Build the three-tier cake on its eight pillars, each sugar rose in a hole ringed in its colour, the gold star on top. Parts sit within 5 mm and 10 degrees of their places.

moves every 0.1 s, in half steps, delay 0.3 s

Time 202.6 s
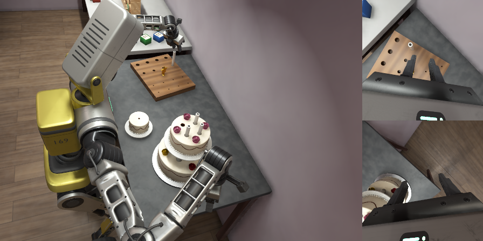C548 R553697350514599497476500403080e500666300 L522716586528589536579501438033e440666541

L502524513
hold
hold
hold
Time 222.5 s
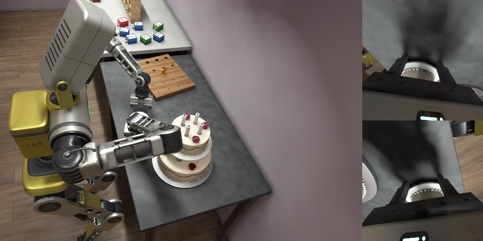C548 R481761451500595531400500501069e513668384 L481761484500595469600500501068e427676535

R499492513 L499496486
R500480512 L499482486
R500462512 L501466487
R502450513e497462493 L501452487497502498500
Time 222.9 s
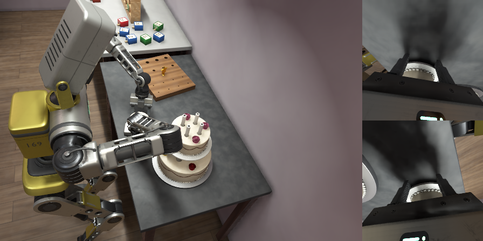C548 R481761451500595531400500500067e513668384 L481761484500595469600500501067e427676535

R502444513e495474497 L501446487e489480503
R506432513e499456483 L505434487496500500500
R516418512e498448476 L514422488
R526412511506496501500e498446464 L522416487496498500500
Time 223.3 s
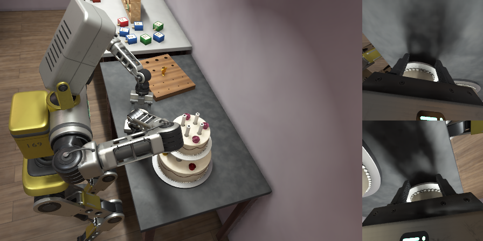C548 R481753451501595530400500500067e513662382 L482753484500595469600500500067e424673536

R533408510506494501500e499454458 L527412486496496500500
R540408507504492500500e501462452 L533412484497494501500
R544410505504492500500 L536414482496494500500
R547412502504492500500 L538416479496494500500
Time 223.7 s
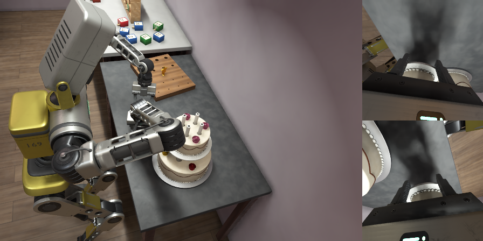C548 R486736451499595531400500498067e513651375 L486736483501595469600500503067e424667535

R548412501504492500500 L541416478496494500500
R550414497505490499500 L541416473496492500500
R552416494505490499500 L542418472496492500500
R553416492504490500500 L544418468497492498500e539460477
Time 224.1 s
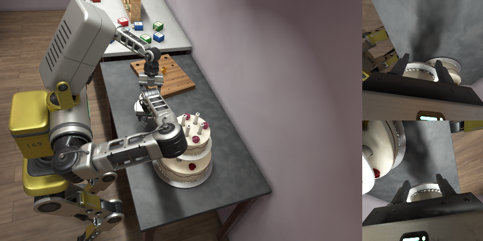C548 R496719450498595530400500493067e513646365 L494719482502595469600500508067e429661533

R553418489504490500500 L544420465497492498500e539456474
R553418485504490500500 L543420463496492500500
R552418482504490500500 L542420460496492500500
R550420478504490500500 L542420457496492500500
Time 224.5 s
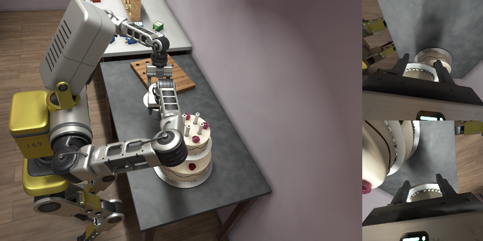C548 R507702446496595530401500486067e512644357 L503702478505595470599500515067e437653529

R549422476504490500500 L541422455497492498500
R547422472504490500500 L541422450497492498500
R546422469504490500500 L540422449497494498500
R543424467504492500500 L537424445497494498500
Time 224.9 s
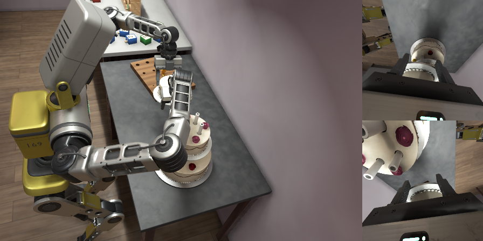C548 R518686440493595530402500479067e511642352 L512686471507595470597500523067e446646522

R540426463503494499500 L536424443497494498500e537458441
R538426460503494499500 L537426438497496498500e536458435
R534428458 L533428436497498498500
R527436458504496500500 L530434438497498498500
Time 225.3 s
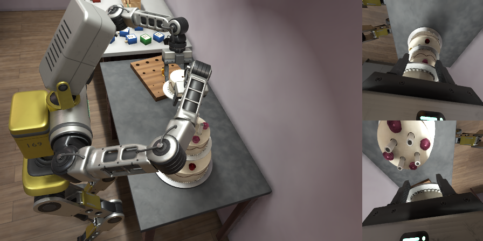C548 R528671432491595530404500473067e510640350 L520671462509595470596500528067e454638511

R521444461 L525442443
R516456470503498499500 L518456450
R508468479e490484497 L512470460
R502484492 L506482474
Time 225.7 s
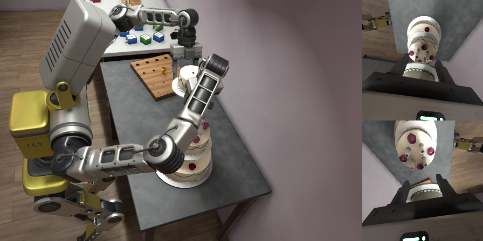C548 R536657420490595530404500470067e508637348 L527657451509595470595500531067e461632498

hold
R496496507
hold
R496500507 L500500488
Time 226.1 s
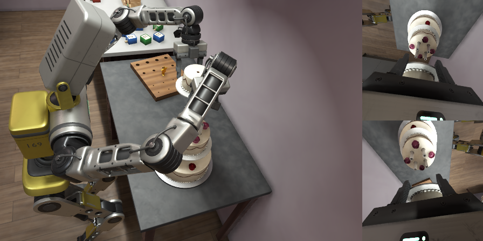C548 R537654417491595530405500470067e507635347 L528654448510595470595500531067e463630493

R496512502502500501500 L505512484
R499528497502502501500 L509526480497506501500
R500544493503510499500 L516544477497512501500
R497558489503516499500 L520558475497518498500
R494568487504522500500 L524570472497526498500
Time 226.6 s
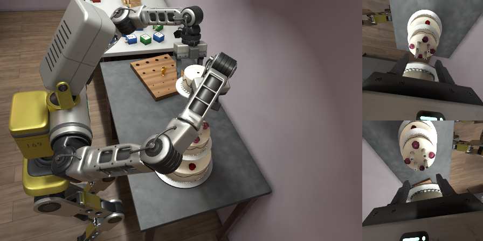C548 R537656417491595530404500471067e507636345 L528656447510595470595500530067e464631493

R494574487503526502500 L526574471497530498500
R495570488502524501500 L524570472498526499500
R496562491502518501500 L520560475498520499500
R496548495503510499500e496514475 L513546478496514500500
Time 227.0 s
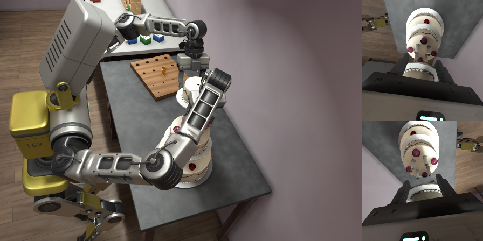C548 R538671412496595532401500487067e508642334 L534671443504595469599500514067e469639492

R498536499503504499500 L507534481496508500500
R498518503 L502518485
hold
hold
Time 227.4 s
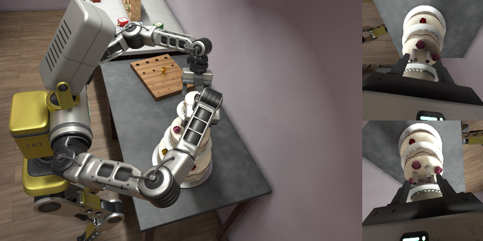C548 R538681409499595532400500497067e507646329 L537681441501595468600501504067e473645490

hold
R496504507503500499500 L500506488498504496500
R496512507504502498500 L500514488
R496516507 L500516488e498500503
R498516508 L500514488
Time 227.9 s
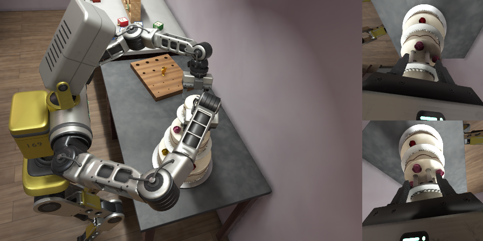C548 R538683409499595531400500497067e507646328 L537683441501595469600500504067e473645490

R498514508 L497512489
R498510508 L497510489
R498504508
hold
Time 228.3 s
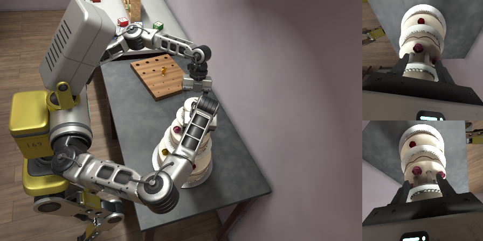C548 R538687409501595532400501498067e507648327 L537688441502595469600499503067e473646491

hold
R498504508 L497506489
R498512508 L497512489
hold
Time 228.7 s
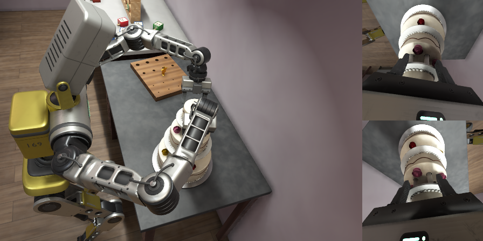C548 R538688409501595532400501498067e507648327 L537688441502595469600499503067e473646492

L499502490
R498500508
L499500490
R497500505503498499510 L498500492498502499510
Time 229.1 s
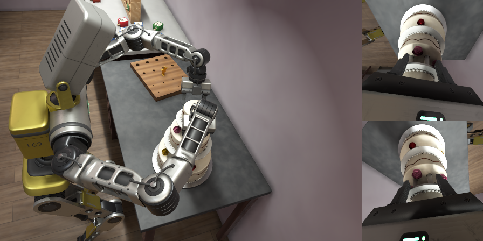C548 R538690409501595532400501498067e507649326 L537690440502595469600499503067e473647492

R497500498 L498498499
R499500486500500500500 L498498511
R501498479 L499498521
R501494479 L498496522
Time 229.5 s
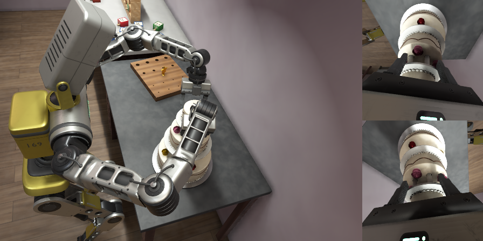C548 R537690409501594533400502497077e507649326 L537690440502595468600498502077e473647492

R501476487 L499478513
R500456496 L500456504
R500442500 L500444500
R498442496500498500500 L500444504
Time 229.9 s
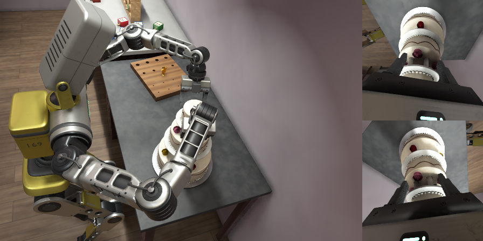C548 R538688405501595533400501498077e506649323 L537688444502595468600499502077e472647494

R498458480497490498500 L494462526
R496480463493480496503 L486486552500502500460
R495500446490472494500e484502472 L480510581503504499460
R491512432489466491500e481510461 L477524598507506497473
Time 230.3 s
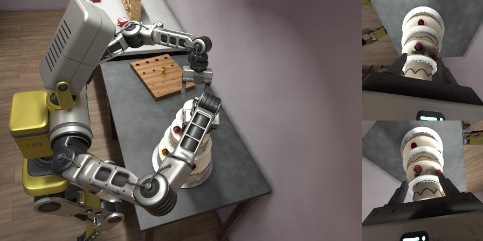C548 R537677402500595531400502493077e505646325 L536678447502595468600498502074e471643492

R490518427487464490500e481514458 L476532604511510497500
R492520428486464492500 L474534606514514496500
R494524427486464492500 L474538606515516495500
R494524427488464493500 L475538606516518496500e458510547
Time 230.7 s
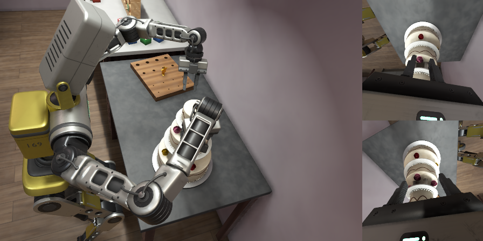C548 R536679390500597525404507472080e502648317 L532682465503596472600497497032e464645505

R493524429488464493500 L473538605519520495500
R493526429486464492500 L476538604520522493500
R493526429487464490500 L476540607520522493500
R493524429487464490500 L476542607521524492500
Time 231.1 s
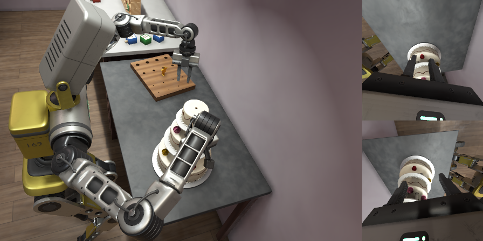C548 R534683375500599516416509447080e497652309 L526690488503598483598494484032e455647516

R493524429486464492500 L476542604523524493500
R494526431486464492500 L477542602523524493500
R494526431488464493500 L478542603523524493500e456514527
R495526430488464493500 L477542605523524493500
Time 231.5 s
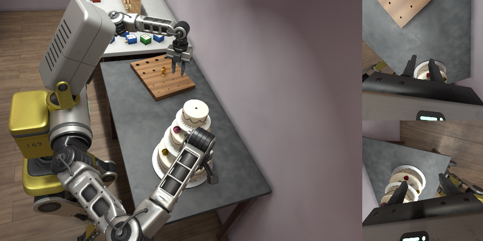C548 R533689360504600507434508426080e491658301 L521698510507600497594492466032e446652524

R495524430489464491500 L478542603520522493500
R495524434489466491500 L478546601518522492500
R496520449490474494500 L478548601518520492500
R498514464491480495500 L479550599517518494500
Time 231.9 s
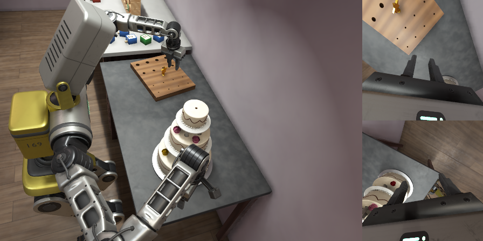C548 R532694345509600500456504410080e482664293 L516708532513598511586494449032e437656530

R500506481 L480552597515516495500
L479556594514514496500
L479560587511510497500
R500500500 L482564578507506497500
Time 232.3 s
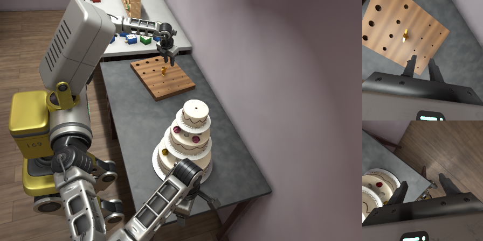C548 R531698337514599496470501405080e477668290 L512718553520596521578497437032e429663534

L486558555504504498500e499516502
L493548531
L498526511
hold
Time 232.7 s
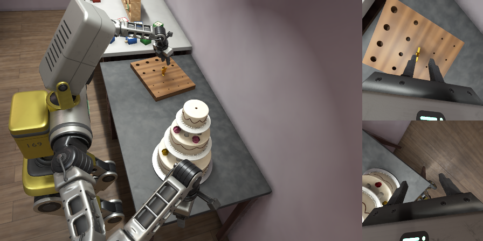C548 R531697336513599496470500405080e477668290 L507731570523594524574500433032e427668535

hold
hold
L500500500
hold
hold
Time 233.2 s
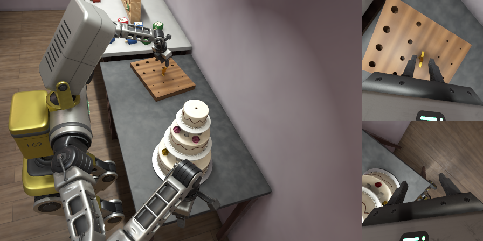C548 R531698336513599496470500405080e477668290 L507735571523594525574500432032e427669535

L501502498
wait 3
L500514500
L500528500
L500538500
L500538500
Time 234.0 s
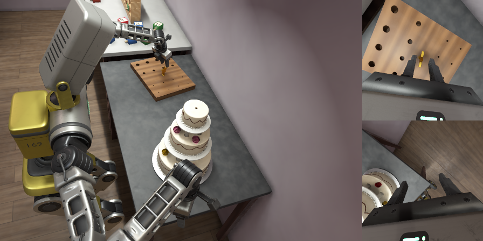C548 R531698336513599496470500405080e477668290 L507735571523594525574500432032e428669535

L500536500
L500530500
L500518500
hold
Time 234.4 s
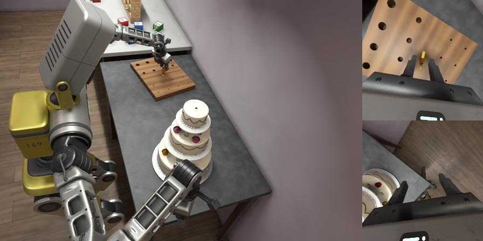C548 R531698336513599496470500405080e477668290 L507743571523594525574500432032e429672535

hold
L500498500500500500474
hold
L500500500
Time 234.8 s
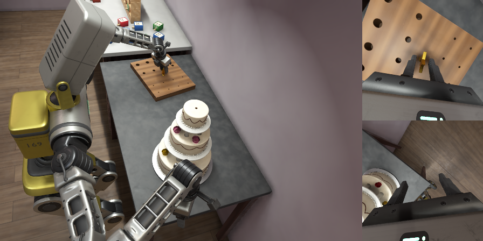C548 R531698336513599496470500405080e477668290 L507746571523594525574500432032e430673534

hold
L500498500
L500480500
L500458500
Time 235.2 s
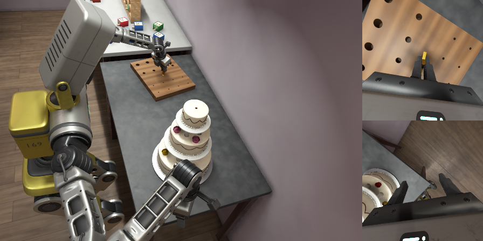C548 R531698336513599496470500405080e477668290 L507746571523594525574500432007e429673534

L500442500
L501436498
L503428490
L505420480500502500500
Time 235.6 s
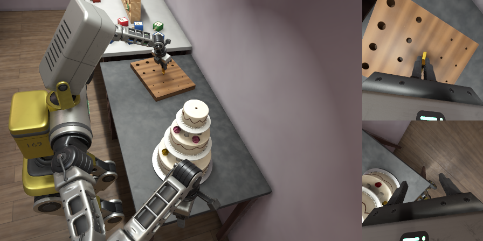C548 R531698336513599496470500405080e477668290 L507739571523594525574500432007e428670535

L508414458500504500500
L512416440500508500500e492468498
L517420429502510501500e499464495
L518426422500512500500
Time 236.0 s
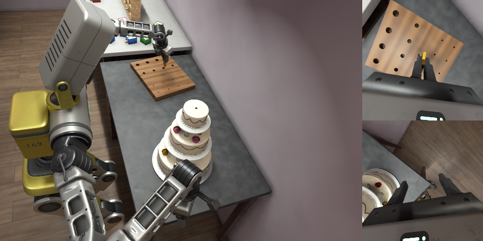C548 R531698336513599496470500405080e477668290 L509720564524594524572499431007e425665535

L519432416500514500500
L519436413500516500500
L518440411499518502500
L519442409499520502500
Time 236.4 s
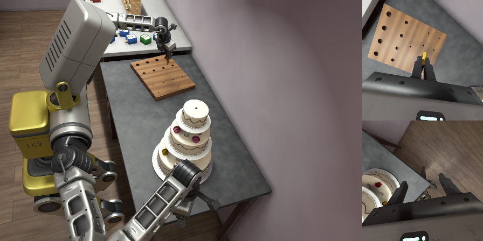C548 R531698336513599496470500405080e477668290 L512706550526594523566500425007e426659534

L520444407500522500500
L521446406500522500500e527464481
L521448406500524500500
L521448406500524500500
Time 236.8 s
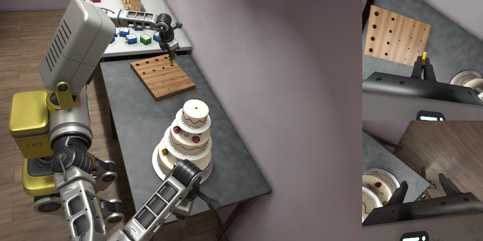C548 R531698336513599496470500405080e477668290 L516693530529594519555500416007e430653531

L522450404497524501500
L522450404497524501500
L520452403500526500500
L520454403500526500500
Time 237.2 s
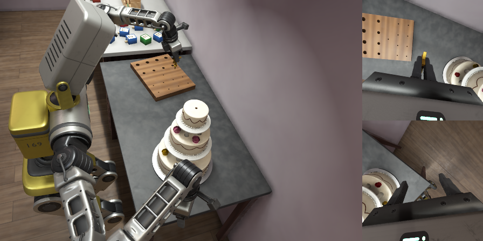C548 R531698336513599496470500405080e477668290 L520682510531594514540500408007e437646526

L521454401500524500500e540466456
L521456401500524500500e540464452
L521456401500522500500
L521458401498522499500
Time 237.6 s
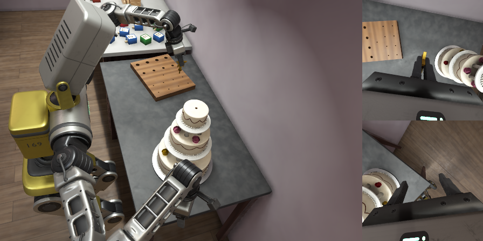C548 R531698336513599496470500405080e477668290 L525672489533594508522500402007e446640519

L521460398498522499500
L521460398500520500500
L521462398500516500500
L522464399500516500500
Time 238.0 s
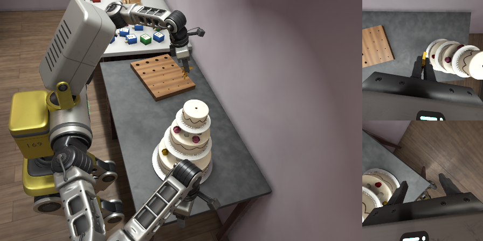C548 R531698336513599496470500405080e477668290 L529663468534594502506500400007e455634507

L521468398498514499500
L522472397498512499500e529480412
L521480398501508498500
L519490405501506498500
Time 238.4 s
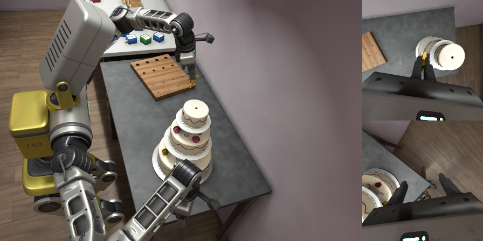C548 R531698336513599496470500405080e477668290 L534655446534594498494500400007e464630490

L516506430
L511520458
L506518482
hold
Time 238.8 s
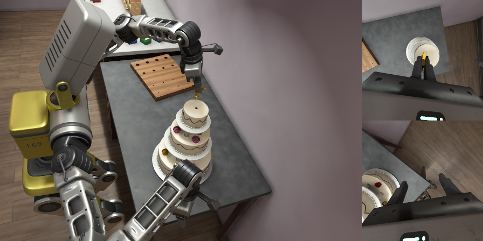C548 R531698336513599496470500405080e477668290 L538653427534594497489500401007e468628473

hold
hold
L498504499
L497510501
L497518501
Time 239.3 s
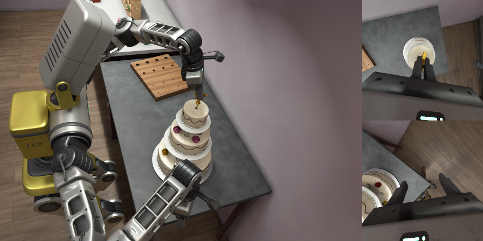C548 R531698336513599496470500405080e477668290 L538655424534594496489500401007e469629472

L499524502
L500530500
L500530500
L500522500
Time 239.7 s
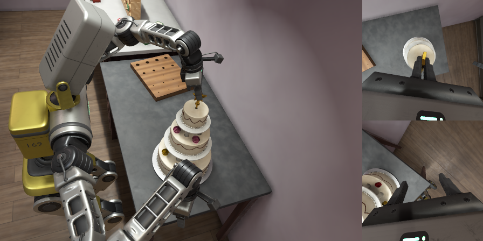C548 R531698336513599496470500405080e477668290 L538659424534594496489500401007e470630474

hold
hold
hold
L500504500499500502517
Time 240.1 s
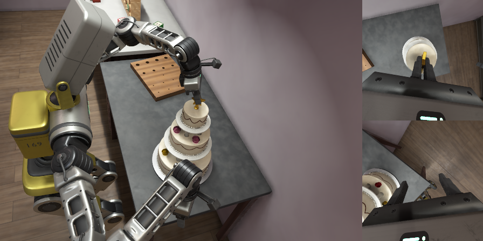C548 R531698336513599496470500405080e477668290 L538662424535594496489500401007e470631476

hold
hold
hold
L500488500
L500468500
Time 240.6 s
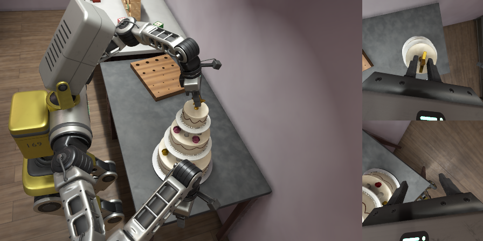C548 R531698336513599496470500405080e477668290 L538663424534594496489500401024e470631476

L500450500
L500442500
L490446501
L473454507
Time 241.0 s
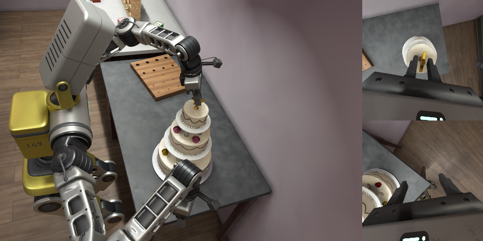C548 R531698336513599496470500405080e477668290 L538659425534594496489499401024e470630473

L449464516501500498520
L422476526
L405486530e452474576
L398492530e448480576
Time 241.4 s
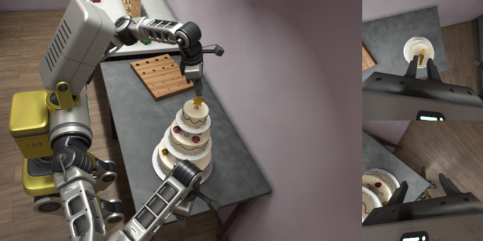C548 R531698336513599496470500405080e477668290 L532647426534594496489500401032e466625474

L399498529e449486570
L402500528e452492562
L416502524e458494552
L435502520e469498537
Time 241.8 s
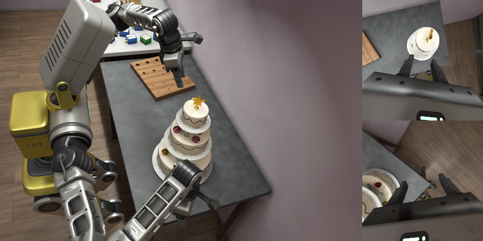C548 R531698336513599496470500405080e477668290 L514645432535594496489500401044e455621490

L461502512e481500521
L484502504
L497500501
hold
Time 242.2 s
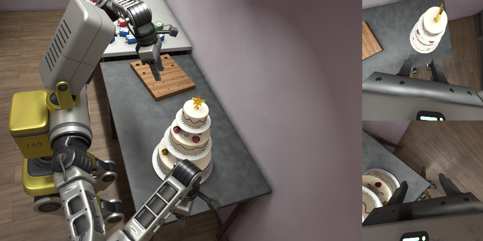C548 R531697336513599496470500405080e477668290 L498645436535594496489500401044e448620498

L500500500
hold
hold
hold
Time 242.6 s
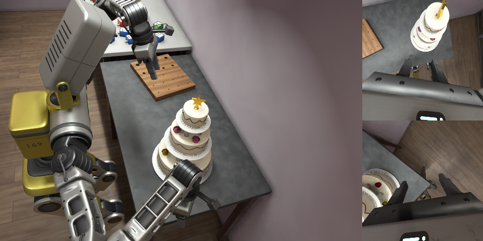C548 R531698336513599496470500405080e477668290 L497645437535594496489500401044e448620499

hold
hold
hold
hold
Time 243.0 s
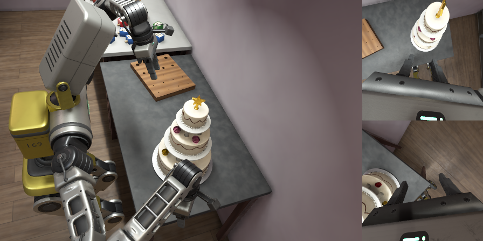C548 R531698336513599496470500405080e477668290 L497645437534594496489500401044e448620499

hold
hold
hold
hold
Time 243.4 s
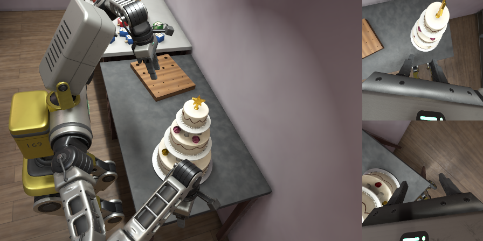C548 R531698336513599496470500405080e477668290 L497645437534594496489500401044e448620499

done
